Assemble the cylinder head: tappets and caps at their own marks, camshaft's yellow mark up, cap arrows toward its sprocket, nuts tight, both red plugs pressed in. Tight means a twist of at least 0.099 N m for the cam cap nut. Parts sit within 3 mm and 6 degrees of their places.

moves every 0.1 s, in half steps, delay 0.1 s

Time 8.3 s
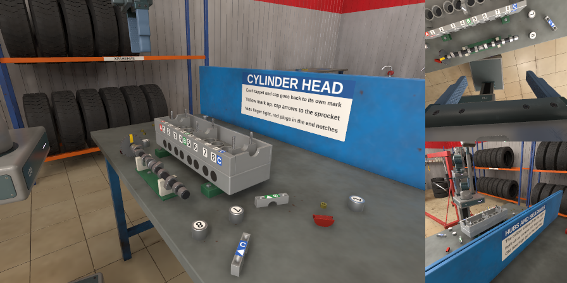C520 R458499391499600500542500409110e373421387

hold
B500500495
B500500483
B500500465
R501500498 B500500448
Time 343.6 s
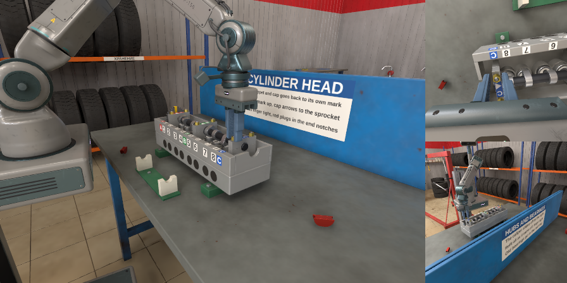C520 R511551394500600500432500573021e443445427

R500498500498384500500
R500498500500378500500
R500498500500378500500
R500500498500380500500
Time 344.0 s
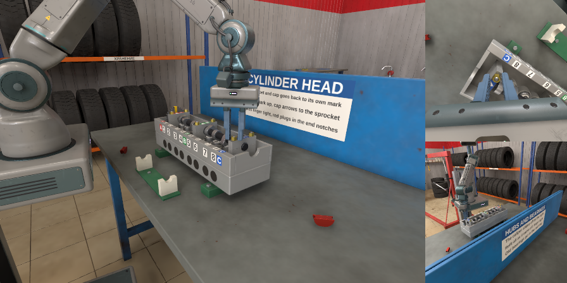C520 R511550394500600500400500496021e443441418

R500500500498380500500
R502500500498378500500
R500500500500378500500
R500500500500380500500
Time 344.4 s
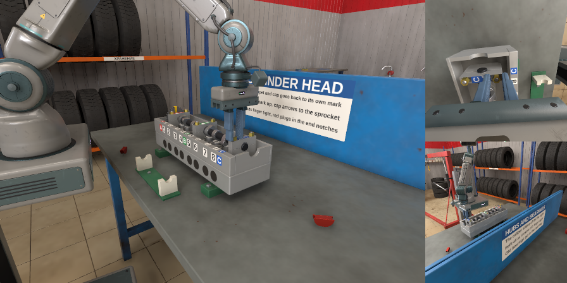C520 R511551394500600500439500421021e442439410

R500498500500380500500
R500500500498380500500
R500500500498378500500
R500500500500378500500
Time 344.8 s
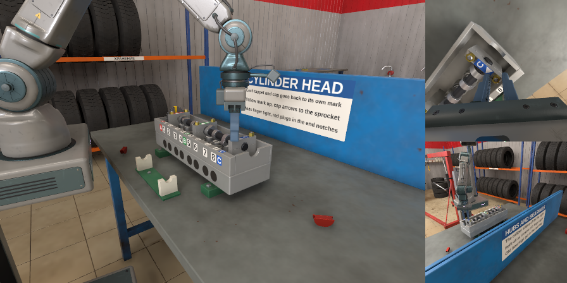C520 R511551394500600499511499401021e442437402

R500498500500380500500
R500500498500380500500
R500500500498378500500
R500500500498378500500
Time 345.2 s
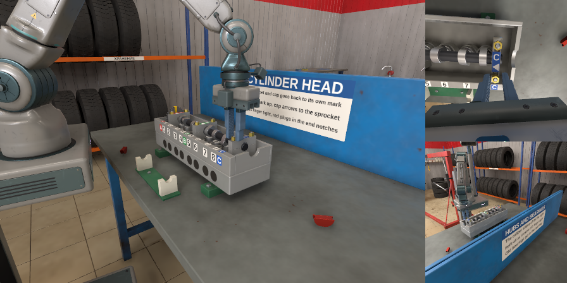C520 R511551394500600500583500444021e442437395

R500500500500380500500
R498500500500380500500
R500500500498380500500
R500500500498378500500
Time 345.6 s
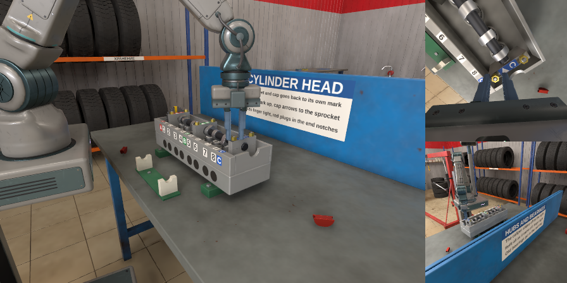C520 R511551394500600500596500528021e442437388

R500500500500378500500
R500500498500388500479
R500500500500428500500
R500500502500472500500
